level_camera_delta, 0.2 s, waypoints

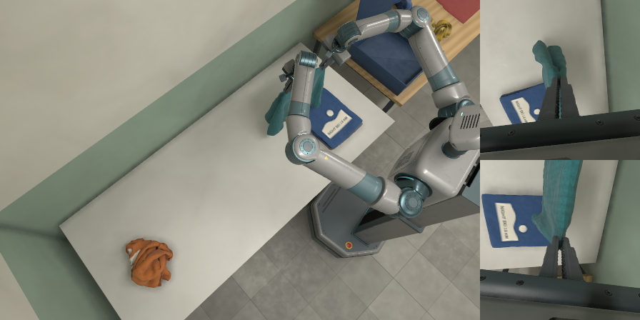R 389 1188 915, -12 98 16, -59 -20 79, 7. L 210 1188 782, -13 98 16, -59 -21 78, 5. Base. Camera 2425, -1 94 35, 100 1 0

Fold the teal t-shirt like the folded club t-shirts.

R500500500500501500499 L500500500500501500495 B448397527
